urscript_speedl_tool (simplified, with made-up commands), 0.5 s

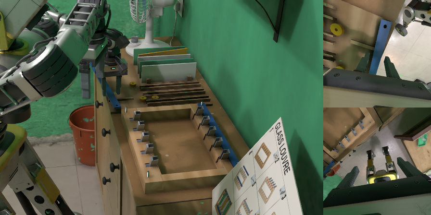R -147 615 1183, 0 100 0, -18 0 -98, 110. L -143 901 1671, -1 100 0, -94 0 -34, 43. Base. Camera 941, 2 50 87, 100 -5 0

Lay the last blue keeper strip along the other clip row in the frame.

right: speedl(in_tool([0.000, 0.000, 0.000, 0.00, 0.00, 0.00]), a=5)
right: rq_move(0)
left: speedl(in_tool([0.000, 0.000, 0.013, 0.00, 0.01, -0.01]), a=5)
left: rq_move(156)
set_base([0.000, 0.000, 0.000])
